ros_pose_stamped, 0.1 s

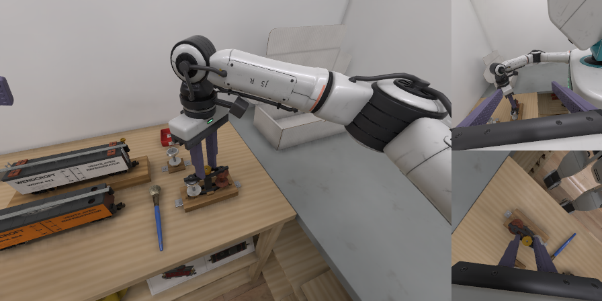R 465 31 114, 0 0 -100, -77 63 0, 35. L 249 166 385, 42 -85 -32, -91 -42 -7, 128. Base. Camera 154 -4 451, 75 -4 -67, -5 -100 0
right_pose: {position: {x: 0.4649, y: 0.0311, z: 0.1144}, orientation: {x: 0.429, y: -0.903, z: -0.001, w: 0.000}}
right_gripper: {position: 0.0350}
left_pose: {position: {x: 0.2491, y: 0.1657, z: 0.3851}, orientation: {x: 0.675, y: -0.454, z: 0.505, w: 0.290}}
left_gripper: {position: 0.1280}
base: {forward: 0.0000, left: 0.0000, turn_left: 0.000}

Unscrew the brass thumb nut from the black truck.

right_pose: {position: {x: 0.4649, y: 0.0311, z: 0.1147}, orientation: {x: 0.210, y: -0.978, z: -0.001, w: 0.000}}
